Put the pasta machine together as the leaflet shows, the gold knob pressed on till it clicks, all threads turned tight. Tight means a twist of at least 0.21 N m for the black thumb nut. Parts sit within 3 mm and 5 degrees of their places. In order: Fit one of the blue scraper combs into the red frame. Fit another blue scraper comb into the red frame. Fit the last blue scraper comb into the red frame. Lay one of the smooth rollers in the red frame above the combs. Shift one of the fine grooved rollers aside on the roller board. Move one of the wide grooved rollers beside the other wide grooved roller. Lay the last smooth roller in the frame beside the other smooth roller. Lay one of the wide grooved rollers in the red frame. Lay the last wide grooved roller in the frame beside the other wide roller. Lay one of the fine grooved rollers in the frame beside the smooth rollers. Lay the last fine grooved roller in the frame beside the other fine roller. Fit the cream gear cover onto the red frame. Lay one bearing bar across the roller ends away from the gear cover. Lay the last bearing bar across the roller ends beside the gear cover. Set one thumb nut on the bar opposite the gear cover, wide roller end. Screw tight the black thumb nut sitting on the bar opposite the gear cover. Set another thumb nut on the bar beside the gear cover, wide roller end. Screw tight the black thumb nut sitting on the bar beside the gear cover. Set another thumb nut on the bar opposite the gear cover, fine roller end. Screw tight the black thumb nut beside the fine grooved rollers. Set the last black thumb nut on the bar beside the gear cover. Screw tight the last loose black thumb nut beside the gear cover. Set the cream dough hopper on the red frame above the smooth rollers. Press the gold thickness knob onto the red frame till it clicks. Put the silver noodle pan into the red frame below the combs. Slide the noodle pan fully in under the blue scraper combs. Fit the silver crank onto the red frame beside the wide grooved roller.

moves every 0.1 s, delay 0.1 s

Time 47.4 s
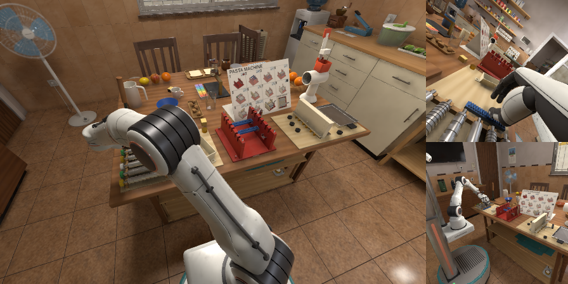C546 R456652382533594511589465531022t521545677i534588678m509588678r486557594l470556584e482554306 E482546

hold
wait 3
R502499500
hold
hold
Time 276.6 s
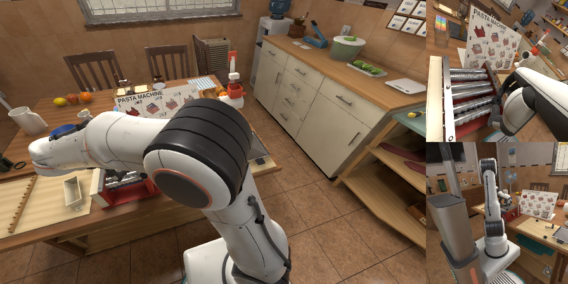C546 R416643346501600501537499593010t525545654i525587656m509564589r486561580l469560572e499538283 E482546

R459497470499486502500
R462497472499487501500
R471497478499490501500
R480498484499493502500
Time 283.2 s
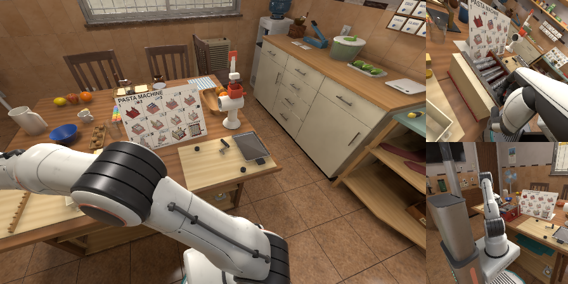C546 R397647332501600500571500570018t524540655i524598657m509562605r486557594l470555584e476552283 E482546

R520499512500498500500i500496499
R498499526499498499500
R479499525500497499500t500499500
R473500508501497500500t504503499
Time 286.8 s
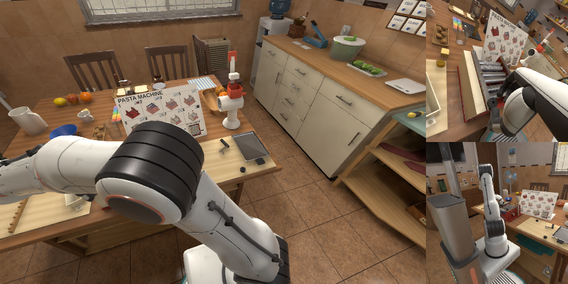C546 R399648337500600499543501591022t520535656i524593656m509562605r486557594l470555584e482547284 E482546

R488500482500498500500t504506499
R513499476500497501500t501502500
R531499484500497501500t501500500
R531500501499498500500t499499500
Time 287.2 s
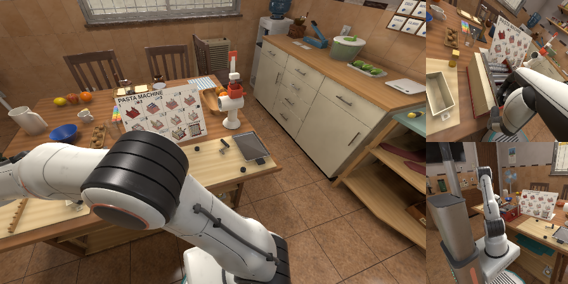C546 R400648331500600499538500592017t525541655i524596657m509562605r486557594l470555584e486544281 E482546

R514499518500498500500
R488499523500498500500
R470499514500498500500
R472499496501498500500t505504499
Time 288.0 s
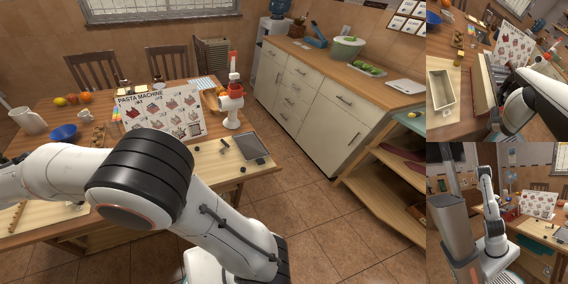C546 R398648332500600500531500595018t525540654i524598657m509562605r486557594l470555584e489543280 E482546

R512499519500498500500i501496499
R486500522500498500500t499500500i500499500
R470499512500498500500
R473499494500498500500t504504500
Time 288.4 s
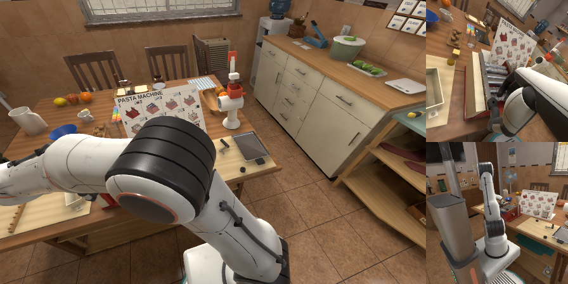C546 R398648338500600499528501596022t520535655i524593656m509562605r486557594l470555584e486544283 E482546

R491500480500498500500t504506499
R517499479501497500500t501501500
R532498486
R526500491
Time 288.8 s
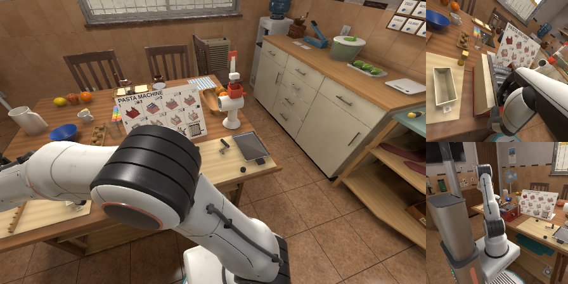C546 R398648332501600500524499597018t525541654i524598658m509562605r486557594l470555584e491541280 E482546

R509499495499500501500
hold
hold
hold
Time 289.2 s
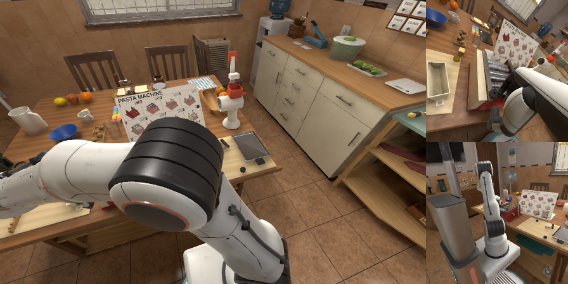C546 R402648330500600499524501597016t524540655i524593657m509562605r486557594l470555584e492540279 E482546

R502499503
R504499514500499500500
R503500524500497500500
R486500521500497500500
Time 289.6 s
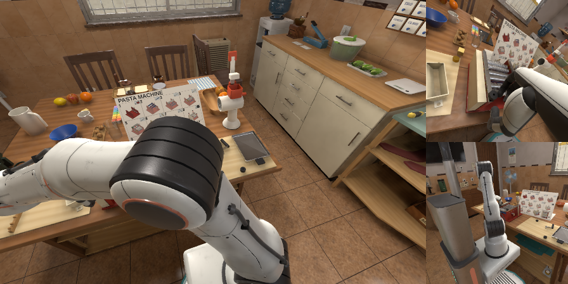C546 R403648334500600499523501597016t524540655i524593657m509562605r486557594l470555584e493540281 E482546

R469499511501498500500
R471498493501498500500
R489499480501498500500t504507499
R516499479501497501500t501502500
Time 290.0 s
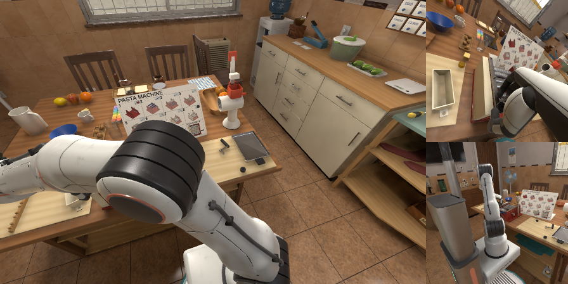C546 R394648335501600499519501598017t524539655i524593657m509562605r486557594l470555584e486544281 E482546

R534499489500497501500
R531500507499498501500t500499500i500497499
R511499520500498501500i501496499
R485499520500498499500i500499500
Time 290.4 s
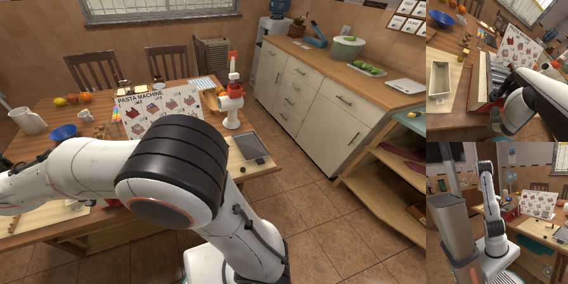C546 R403648335499600500515500599016t524540655i524594657m509562605r486557594l470555584e495539281 E482546

R468499508500498499500
R472499491
R491500479t504506499
R517499480t501502500
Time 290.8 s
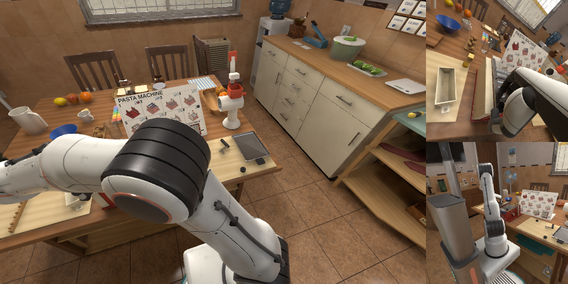C546 R394649333501600500513500599017t525539655i524593657m509562605r486557594l470555584e488543281 E482546

R534498492
R531500508t499500500
R511499520i500496498
R484500519i500499499
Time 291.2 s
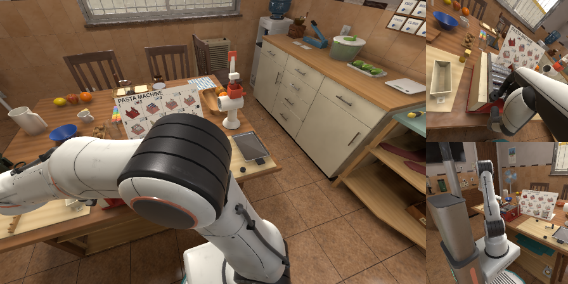C546 R403648335500600500512500599016t525540655i524593657m509562605r486557594l470555584e495539281 E482546

R468500508500500500500
R473499491
R491499479t504506498
R517498480t501502499
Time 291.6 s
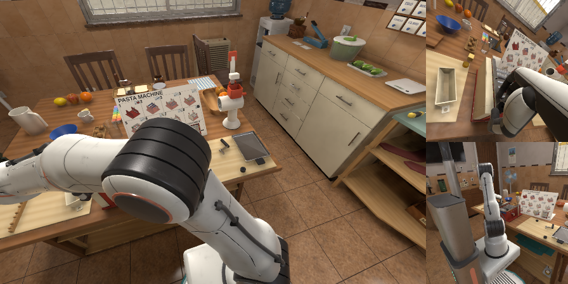C546 R394649333501600500512500599016t524540655i524593656m509562605r486557594l470555584e488543281 E482546

R534498492
R531501508t500499500i500496499
R511500520
R485500520
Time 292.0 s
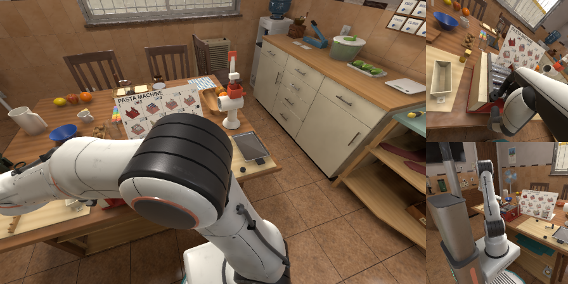C546 R403648335499600500512500599016t524540654i524593656m509562605r486557594l470555584e495539281 E482546

R468499509
R472499491t503503500
R491500479t504507499
R517499480t501502500
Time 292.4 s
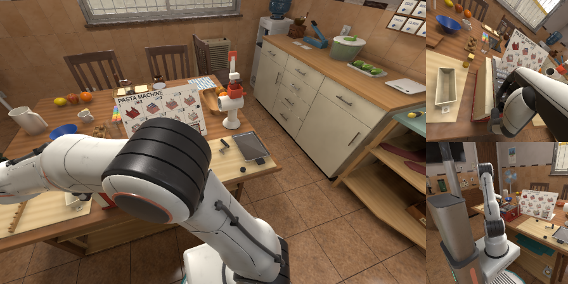C546 R394649335501600500512500599017t524539655i524593656m509562605r486557594l470555584e488543281 E482546

R534498491
R530500508t499499500
R511499521
R485500520
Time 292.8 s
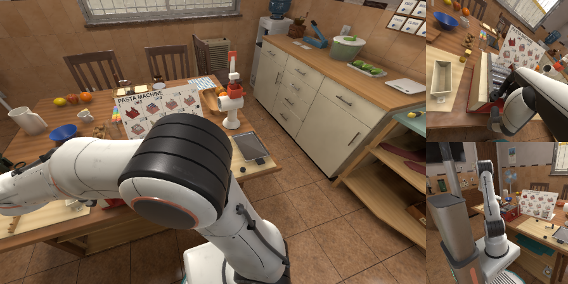C546 R403648335499600500512500599017t524540655i524594656m509562605r486557594l470555584e495539281 E482546

R468500508
R472499491
R492499479t504506499
R518498480
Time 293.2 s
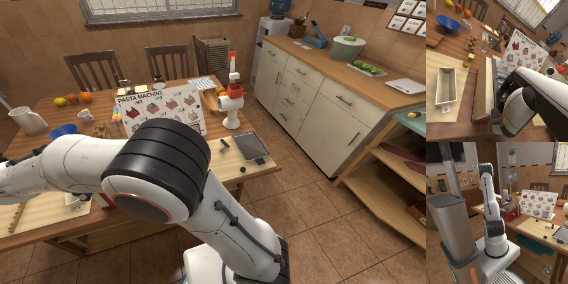C546 R394649335501600500512500599018t524539655i524593656m509562605r486557594l470555584e488543281 E482546

R534499491t500501500
R530501508
R511499521
R485499520
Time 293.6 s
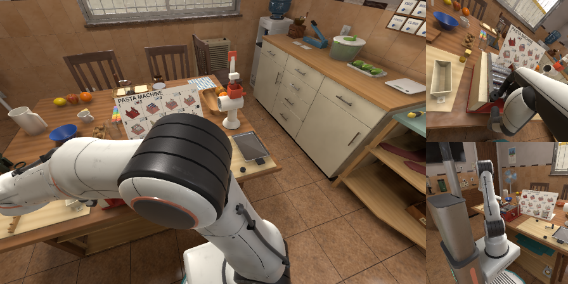C546 R403649335499600500512500599016t524540655i524594656m509562605r486557594l470555584e495539281 E482546

R468500508
R472499491
R491499480t505506499
R517499480t502502499
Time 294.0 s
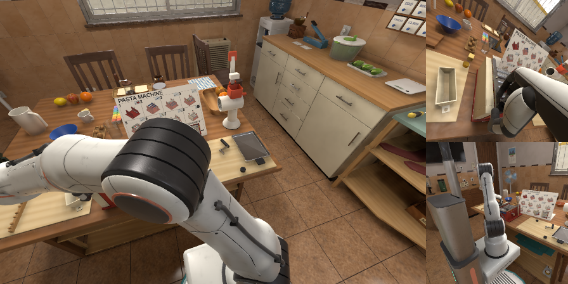C546 R394649335501600500512500599017t524540655i524593656m509562605r486557594l470555584e488543281 E482546

R534499491t501500500
R530500508t499499500
R511499521i500495499
R485500520i500499500
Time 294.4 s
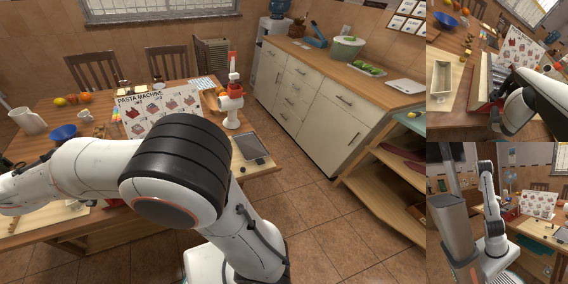C546 R403649335499600500512500599017t524540655i524594656m509562605r486557594l470555584e495539281 E482546

R468500508
R472499491t504503500
R491500479t505507499
R517499480t501502500
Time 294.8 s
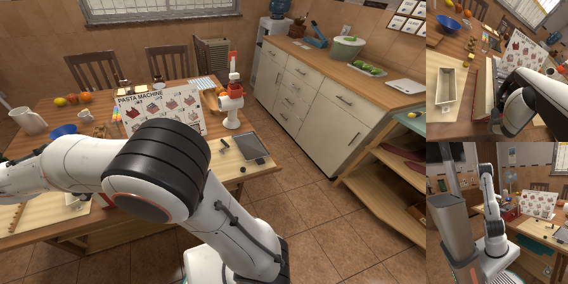C546 R394649333501600500512500599017t524540655i524593657m509562605r486557594l470555584e488543281 E482546

R534498491
R531500508
R512500520
R485500520
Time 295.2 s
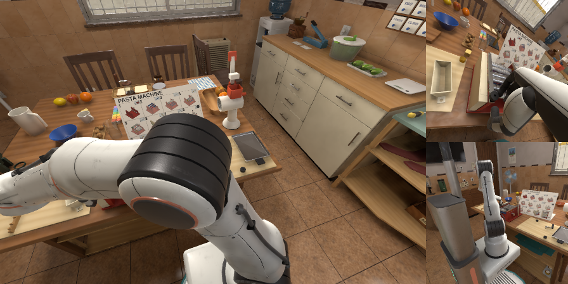C546 R403649335499600500512500599016t524540655i524594657m509562605r486557594l470555584e495539281 E482546

R468500509
R472499491t504503499
R491499479t504506498
R517499480
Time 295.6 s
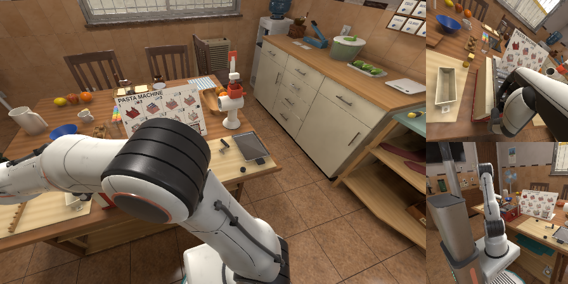C546 R394649335501600500512500599017t524539655i524593657m509562605r486557594l470555584e488543281 E482546

R534499492t500501500
R531500508t499499501
R512500520i500496499
R485500519t500499500
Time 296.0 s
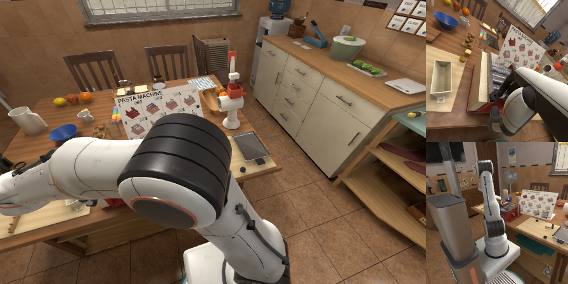C546 R403649335499600500512500599016t524540655i524594657m509562605r486557594l470555584e495539281 E482546

R468500508i500500499
R472499491t504503499i500501500
R491500480t504506499
R517498480t501502500i500500501
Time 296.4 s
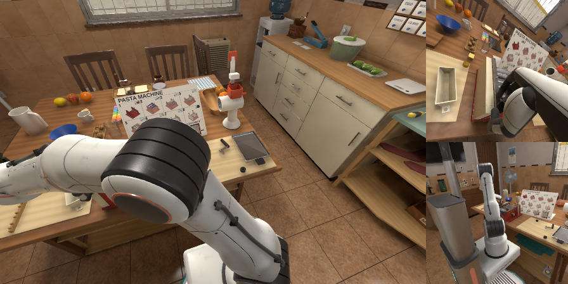C546 R394649335501600500512500599017t524539655i524594656m509562605r486557594l470555584e488543281 E482546

R534498489
R529500495
R512501496t499499500i500495498
hold
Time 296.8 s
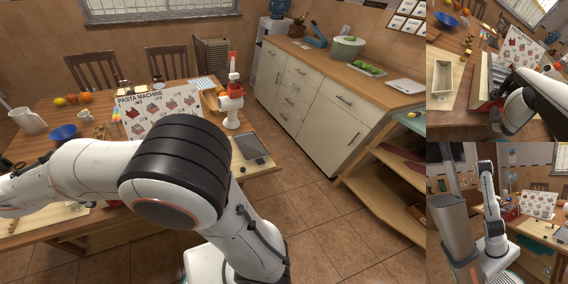C546 R403649331499600500512500599016t525540655i524594657m509562605r486557594l470555584e495539279 E482546

hold
hold
hold
R502499514i500500501
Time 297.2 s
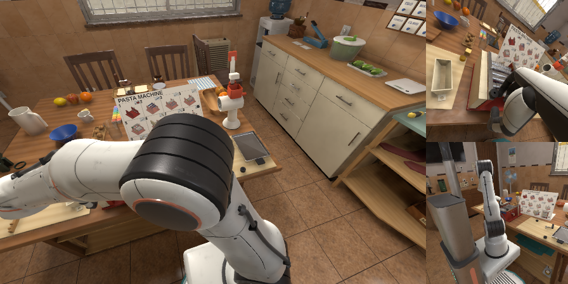C546 R403649331500600500512500599017t524539655i524593656m509562605r486557594l470555584e495539279 E482546

R501499526
R485499521
R468499507
R472499491t504504499i500500499
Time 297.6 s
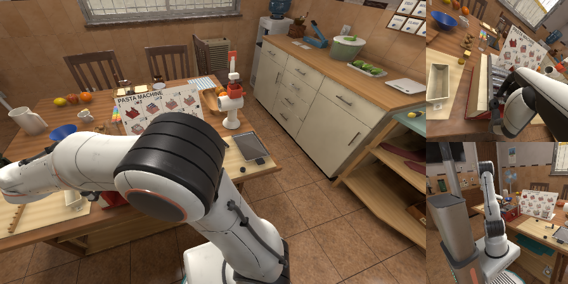C546 R397649338500600499513501599024t520534656i523596658m509562605r486557594l470555584e489542282 E482546

R488500479t505507498
R508499478t502505498i500498499m500500499r500500499
R526500487t501505498i502488497m500500496r500500496l500501497
R524500506t500508498i501489498m500499495l501501496
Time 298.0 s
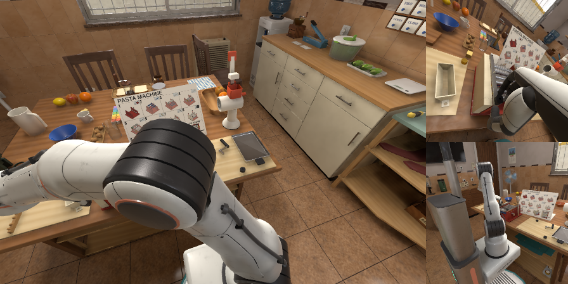C546 R402649332500600500513500599016t525543653i523598658m509562603r486557592l469556583e493540280 E482546

R511499522t500506499m500500495r500500496
R485499520t499494502i500497499m500500504r500500503l500499503
R468499508t500493502i501497499m500501505
R471500492i500500499l500500503
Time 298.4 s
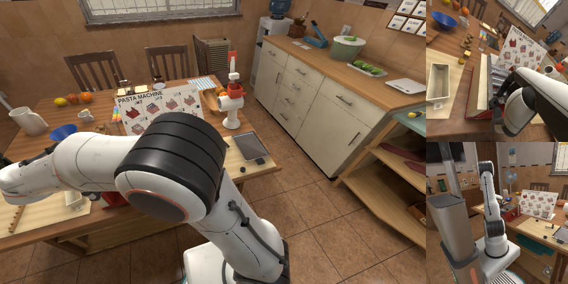C546 R396649338500600499512501599021t520535655i524593657m509561604r486557593l469555584e489542282 E482546

R490502480t506504500l501500501
R517499480t501502500
R534499491
R531501508
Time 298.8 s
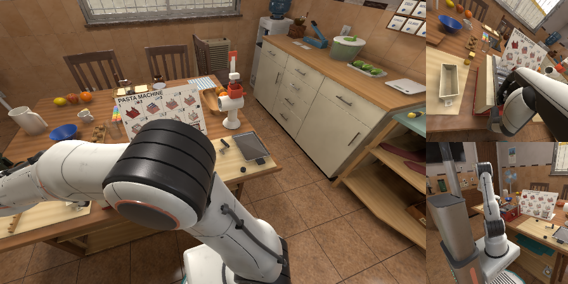C546 R400649332500600500512500599018t525540655i524596657m509562605r486557594l470555585e494540280 E482546

R511500520
R485499519
R468500508
R472499491
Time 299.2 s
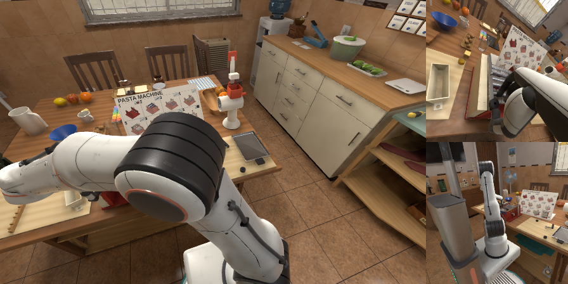C546 R397649338500600499513501599024t520535655i524596657m509562605r486557594l470555585e489542282 E482546

R487500479t505506499
R507500479t503504499i502490497
R526501487t500501500i503482495
R524500506i503484495
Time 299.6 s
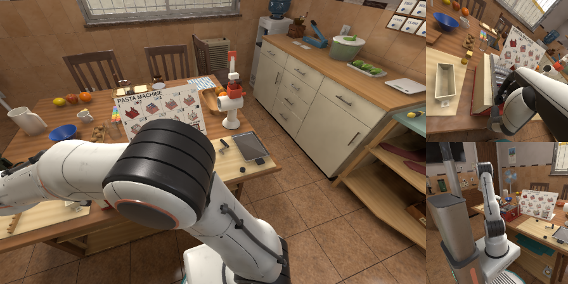C546 R400649332500600500513500599018t525541654i524597657m509562605r486557594l470555585e493540280 E482546

R511499521t499499500i501490496
R486499520i499500500
R469499509i499504502
R475499497i499505502
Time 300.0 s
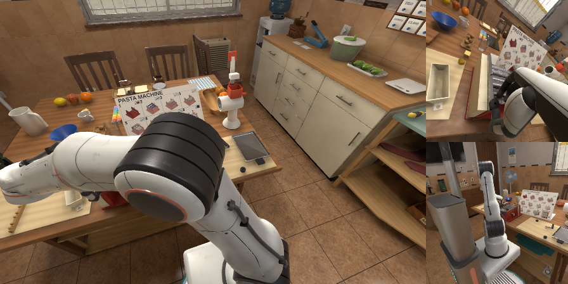C546 R395649338500600500512500599020t521536655i525591656m509562605r486557594l470555585e490542282 E482546

R491500491t508506499
R509500490t503503500
R516501494t500501500i500501501
R511501498t499500500
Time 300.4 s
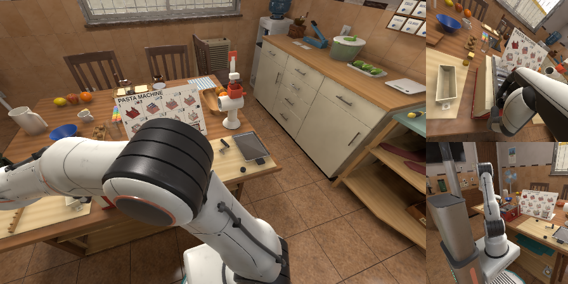C546 R397649335500600500512500599016t525540654i525592656m509562605r486557594l470555585e491541281 E482546

hold
Ri499502501
R502501500
hold
R502501500499505499500i500502502
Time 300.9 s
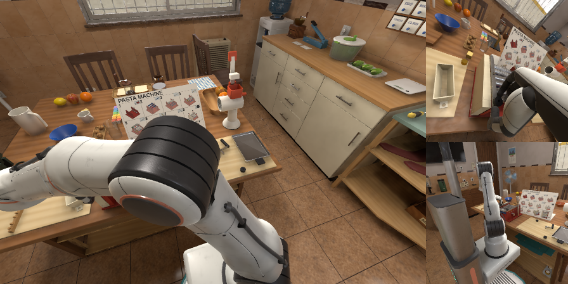C546 R398649335500600500512500599016t524540654i524593656m509562605r486557594l470555585e491541281 E482546

R501501499499509499500i499502502
R500501499500510500500
R501501499500509500500
R502501499500505499500
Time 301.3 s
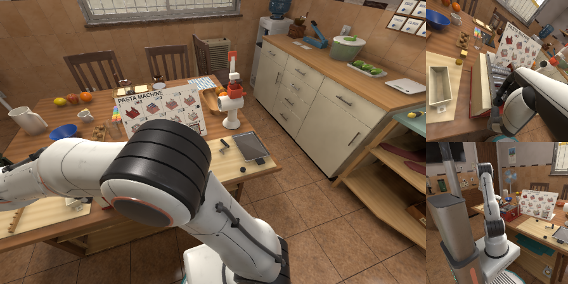C546 R398649335500600500525500597016t524540654i524593656m509562605r486557594l470555585e488543281 E482546

Ri499502502
Ri500499499
Rt500503500i501496499
Rt500505500i501493499
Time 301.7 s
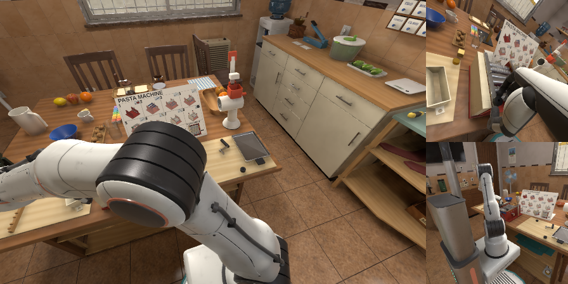C546 R398650335501600500527500596016t524541654i524593657m509562605r486557594l470555585e487543281 E482546

hold
Rt500499500i500499499
Rt500505498i501492496m500500498r500500498l500500498
Rt501513494i503484492m500499495r500500496l500500496
R500499500t502518492i504480490r500500496l501500496
Rt502520491i504479489m500500495r500500496l501501496
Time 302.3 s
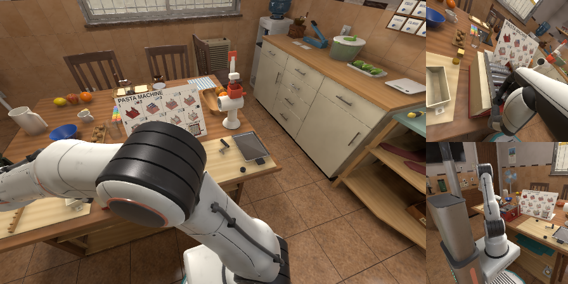C546 R399650334501600500527500596011t525544654i525589657m509562602r486557591l470555582e487543281 E482546

Rm500500495r500500496l501501496
Rt501522490i504478488r500500496
Rm500500496r500501496l500501497
R499499501500501500500m500500496r499501496l500501497
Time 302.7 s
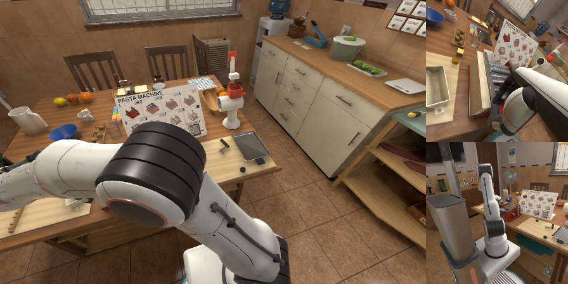C546 R399650334501600500528500596010t526544654i525589657m509562596r487557586l470557577e487543281 E482546

R498499501500506500500
R496499501500512501500m500501496r499501497l500501497
R497499501500515501500
R497499501500515500500
